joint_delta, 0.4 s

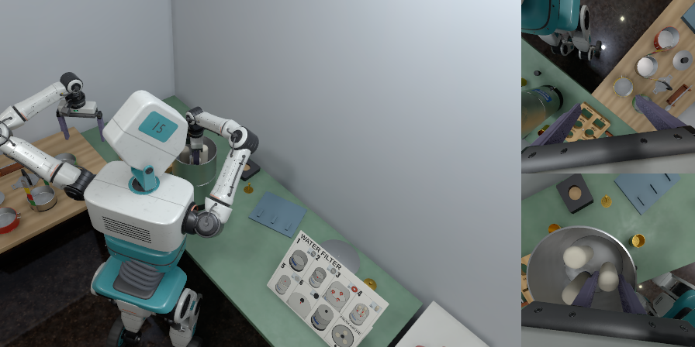R joints 128 8 -122 86 -49 72 122, 456 -26 277, 0 0 -100, -88 -47 0, 44. L joints 10 116 19 113 -54 104 -131, 300 386 406, 0 0 -100, -32 95 0, 128. Torso joints 352. Base. Camera -756 -521 1586, 69 11 -72, 28 -95 11

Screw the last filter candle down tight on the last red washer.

R503493480504510479543492 L496502501498500498498500
